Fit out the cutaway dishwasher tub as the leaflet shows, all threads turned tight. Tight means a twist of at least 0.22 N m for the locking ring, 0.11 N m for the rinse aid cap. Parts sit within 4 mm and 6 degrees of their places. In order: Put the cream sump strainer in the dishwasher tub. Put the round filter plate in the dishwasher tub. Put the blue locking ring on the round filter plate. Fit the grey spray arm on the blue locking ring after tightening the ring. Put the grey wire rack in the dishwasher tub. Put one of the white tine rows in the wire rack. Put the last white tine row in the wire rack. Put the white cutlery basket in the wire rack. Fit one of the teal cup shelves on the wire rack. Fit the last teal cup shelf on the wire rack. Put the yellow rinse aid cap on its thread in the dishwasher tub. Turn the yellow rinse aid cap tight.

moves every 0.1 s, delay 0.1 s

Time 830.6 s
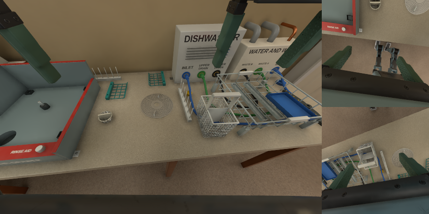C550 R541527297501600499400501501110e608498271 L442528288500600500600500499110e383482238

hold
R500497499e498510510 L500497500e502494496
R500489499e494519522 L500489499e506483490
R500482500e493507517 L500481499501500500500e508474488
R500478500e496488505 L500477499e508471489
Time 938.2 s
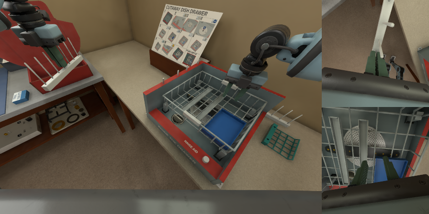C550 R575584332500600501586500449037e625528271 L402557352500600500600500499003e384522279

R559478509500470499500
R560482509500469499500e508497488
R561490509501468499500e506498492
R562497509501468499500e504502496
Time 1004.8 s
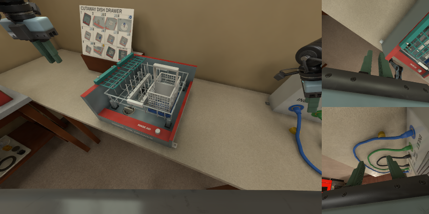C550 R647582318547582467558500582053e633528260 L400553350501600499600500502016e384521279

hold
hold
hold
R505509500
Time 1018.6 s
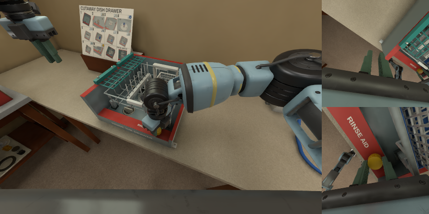C550 R497609306500600499561500579033e572536300 L400552350500600499600500502016e384521279

hold
R500500500500500501500
R500500500500496501500
R500500500500477500500e498498500
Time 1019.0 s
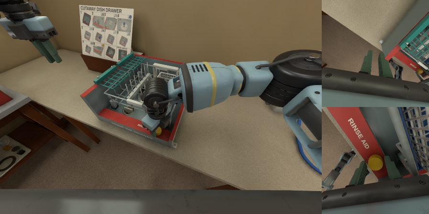C550 R497609306500600499561501579044e572536300 L400552350501600499600499502016e384521279

R500499500501456500500
R500499500501446500500
R500499500501445500500
R500499500501445500500e499499500
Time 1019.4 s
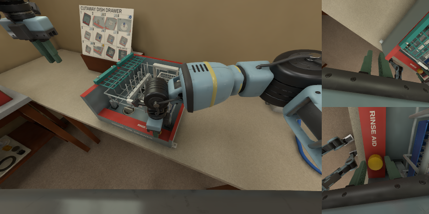C550 R497608306500600499510501599044e572536300 L400553350501600499600499502016e384521279

R500499500501444500500
R500499500501444500500
R500499500501445500500
R500499500501445500500
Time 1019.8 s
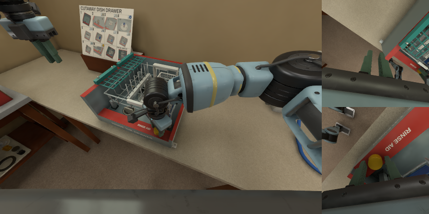C550 R497608306500600500432500574044e572537300 L400553350501600499600499502016e384521279

R500500500500445500500e499499500
R500500500500444500500
R500500500501444500500
R500500500501445500500
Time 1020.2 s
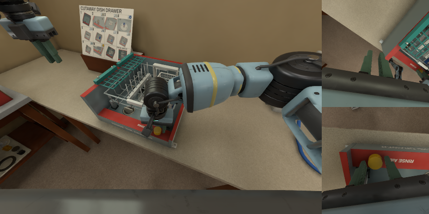C550 R497608306500600499400500509044e572537300 L400553350501600499600500502016e384521279

R500500500501445499500
R500500500501445499500e499499500
R500500500500448500480
R500500500500467500500
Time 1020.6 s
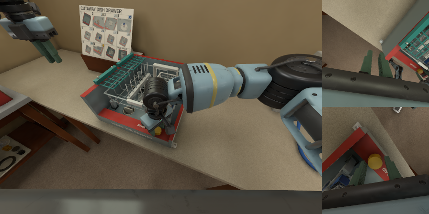C550 R497608306500600500435500424044e572538300 L400553350501600499600500502016e384521279

hold
hold
R500501500500504500500
R500501500500523500500
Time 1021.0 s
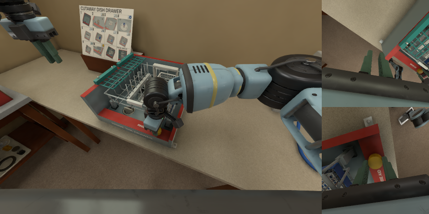C550 R497608306500600500459500409032e572538300 L400553350500600499600500502016e384521279

R500501500500545500500e499497500
R500501500499554500500
R500501499499555500500
R500501499499556500500
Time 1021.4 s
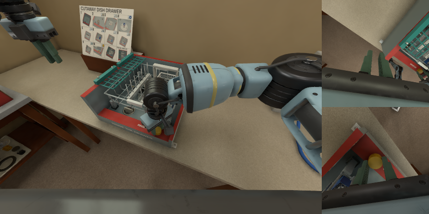C550 R497608306500600500417500444032e572538300 L400553351501600499600500502016e384521279

R500501499499556501500e500498500
R500501499499555501500
R500501499499555501500
R500501499499555501500
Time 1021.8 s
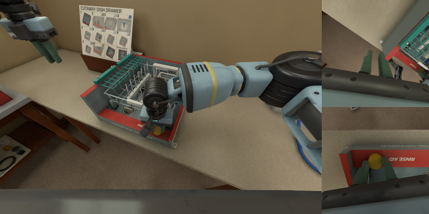C550 R497608306501600500403501525032e572537300 L400553350501600499600499502016e384521279

R499501499499556501500
R499501499500556501500e499498500
R499501500500556501500
R499501500500555501500
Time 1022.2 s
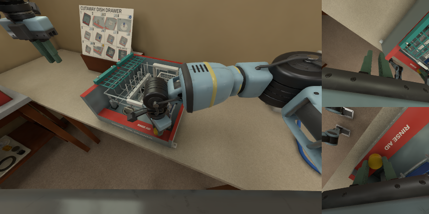C550 R497608306500600500455500589032e572536300 L400552350500600499600500502016e384521279

R499501500500555501500e499498500
R499501500499556501500
R499501500500552501500
R499501500500532501500
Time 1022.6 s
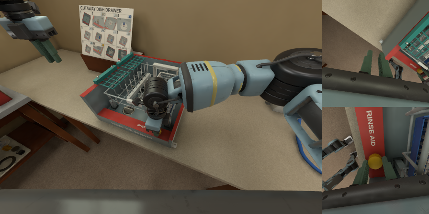C550 R497608306500600500526500596032e572535300 L400552350500600499600500502016e384521279

R499501500499511501500
hold
hold
R499500500500500500511
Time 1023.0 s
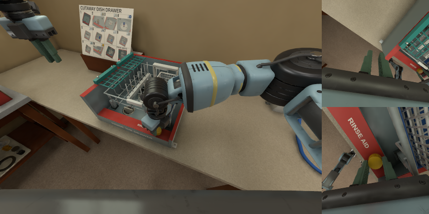C550 R497608306500600500561500579032e572535300 L400552350500600499600500502016e384521279

hold
hold
hold
R501500500500488501500
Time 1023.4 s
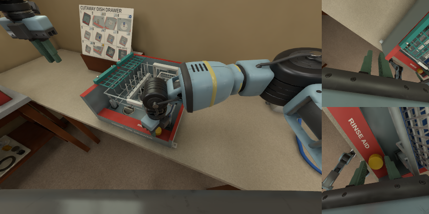C550 R497608306501600500562499579043e571535299 L400552350501600499600499502016e384521279

R500500500500467500500e500500500
R500500500500453500500
R500500500500449500500
R500500500500448500500e499501500
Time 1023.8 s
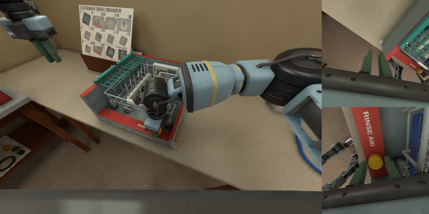C550 R497608306500600500524500597043e572536299 L400552350501600499600499502016e384521279

R500500500501448500500
R500500500501448500500
R500501500500448500500
R500500501500448500500e499500500
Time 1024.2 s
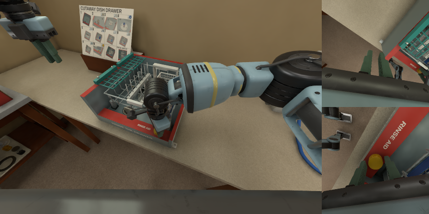C550 R497608306500600500447500585043e572537300 L400553350500600499600500502016e384521279

R500500500501448500500
R500500500501448500500
R500500500500448499500
R500500500500449499500
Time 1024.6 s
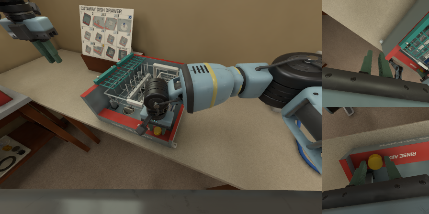C550 R497608306500600500405500531043e572538300 L400553350501600499600500502016e384521279

R500500499501449500500e500499500
R500500500501448500500
R500500500500448500500
R500500500500448500500
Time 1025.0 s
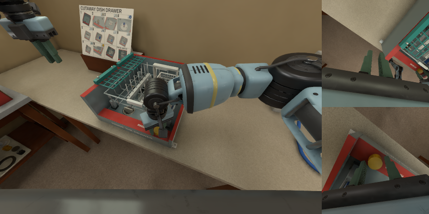C550 R497608306500600500415500447043e572538300 L400553350501600499600500502016e384521279

R500500500501448500500e499500500
R500500500501459500493
R500500500500481500500
R500501500500496500493
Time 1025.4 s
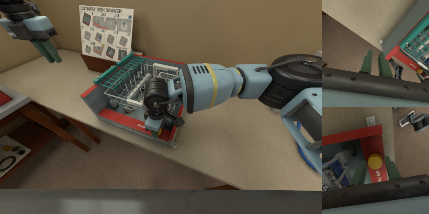C550 R497608306500600500472500404038e572538300 L400553350501600499600499502016e384521279

hold
R500500500500500500493
hold
R500500500500513500500
R500500500499535500500
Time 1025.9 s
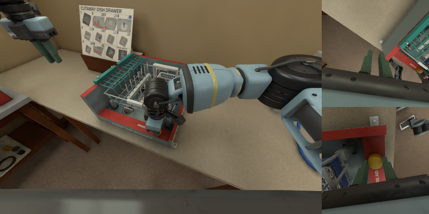C550 R497608306500600500476500403033e573538300 L400553350500600499600500502016e384521279

R500500500499550500500e499497500
R500500500499555500500
R500500500499556500500
R500500499499555500500
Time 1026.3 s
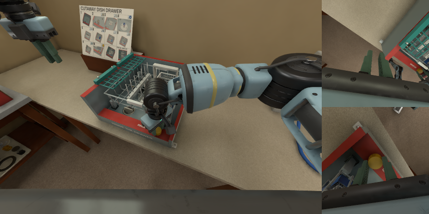C550 R497608306500600500421500438033e572538300 L400553350501600499600499502016e384521279

R500500499499555501500e499499500
R500500499499556501500
R500500499499556501500
R500500500500555501500
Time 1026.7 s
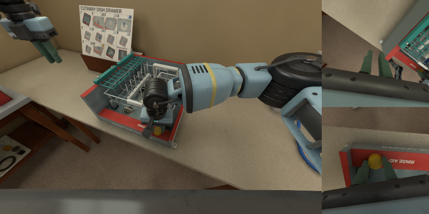C550 R497609306500600500402500518033e572537300 L400553350501600499600499502016e384521279

R500500500500555501500e499498500
R500500500500556501500
R500500500500556501500
R499500500500555501500e499498500
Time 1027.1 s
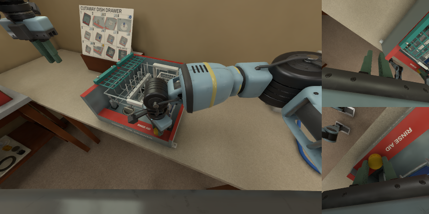C550 R497608306500600500448500586033e572537300 L400552350501600499600500502016e384521279

R499500500500555500500
R499500500499556500500
R500500500500544501500
R500500500500522500504
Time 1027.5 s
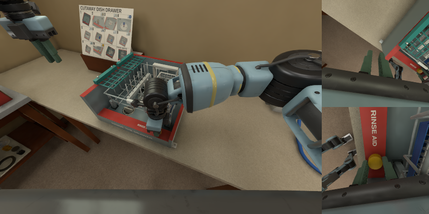C550 R497608306500600500518500598033e572536300 L400552350500600499600500502016e384521279

Re498497500
hold
R500501500500501500504
hold
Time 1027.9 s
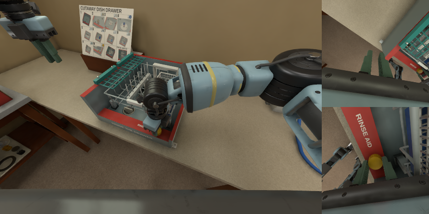C550 R497608306500600500546500589033e572536300 L400552350501600499600499502016e384521279

hold
R500501500500500500513
hold
R500500500
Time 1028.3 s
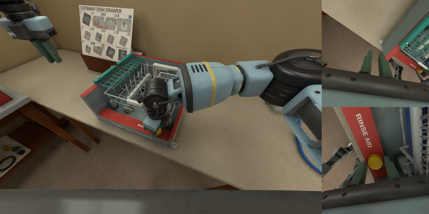C550 R497609306500600500546500589046e572536300 L400552350501600499600500502016e384521279

hold
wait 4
R500500500500488500500
R500500500500467500500
R500500500500452500500
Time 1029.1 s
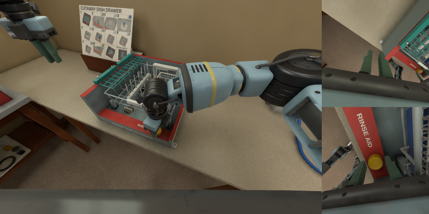C550 R497608306500600500544500590046e572536300 L400552350501600499600500502016e384521279

R500500500500447500500e500501500
R500500500501446500500
R500500500501447500500
R500500499500459500500
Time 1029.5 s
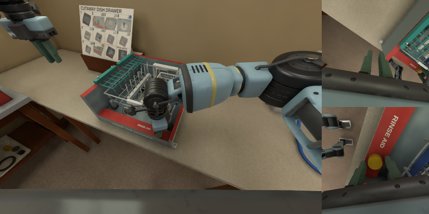C550 R497609306500600500465500594046e572537300 L400552350501600499600499502016e384521279

R500500500500480500500
hold
hold
R500500500500501500493
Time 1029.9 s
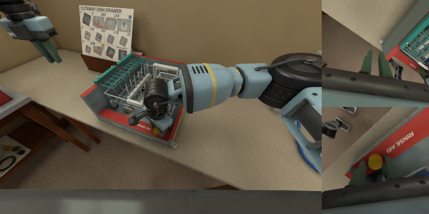C550 R497609306500600500432500574046e572538300 L400553350501600499600500502016e384521279

hold
R500500500500500500493
R500500500500500500493
R500500500500500500493
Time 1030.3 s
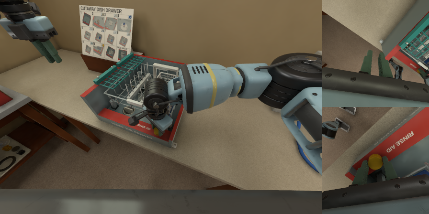C550 R497609306500600500433500574035e572538300 L400553350501600499600500502016e384521279

hold
R500500500500512500493e498497500
R500500500500532500504
R500500500499547500500
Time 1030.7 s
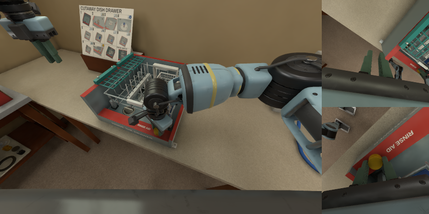C550 R497609306500600500438500578033e572537300 L400553350500600499600500502016e384521279

R500500500499553500500
R500500500500542500500e499497500
R500500500500521500500
R501500500500506500500
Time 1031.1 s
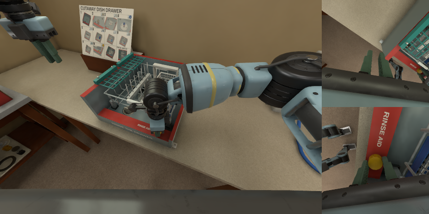C550 R497609306500600500499500600033e572537300 L400552350500600499600500502016e384521279

hold
hold
R501500500500501500513
hold
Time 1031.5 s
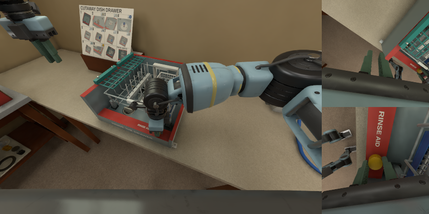C550 R497609306500600500503500600033e572536300 L400552350501600499600499502016e384521279

hold
hold
R499494500500500500503
R500483500
